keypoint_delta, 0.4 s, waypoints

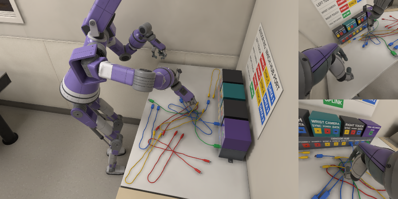R 218 953 969, 25 94 23, 68 -1 -74, 11, tips 17 28 107, 17 66 108, 6 43 74, -10 40 66. L 44 871 1311, -1 98 -17, -91 7 40, 14, tips 17 -26 107, 17 -68 108, 6 -43 74, -10 -40 66. Base. Camera 1041, -2 69 72, 100 3 0

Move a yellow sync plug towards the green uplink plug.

R566521518465500506472501532t500500500i500500500m500500500r500500500 L500500500504500498496501502t500500499m500500499r499500500 B500500500
